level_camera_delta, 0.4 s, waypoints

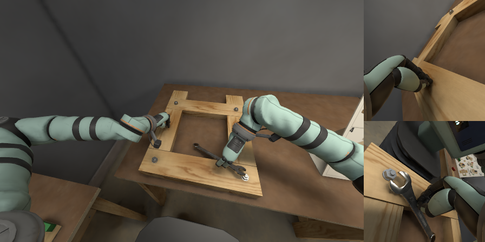R 126 403 181, -15 98 12, -65 -1 -76, 0, tips 13 36 101, 18 45 103, 4 47 104. L -79 412 351, 12 95 29, -50 31 -81, 0, tips 10 -41 102, 17 -40 105, 3 -44 105. Base. Camera 460, -3 74 68, 100 4 0

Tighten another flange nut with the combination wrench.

R502502500499500499501t500497501i500500501m500500500 L499511504498500499500t503494498i499505498m501504498
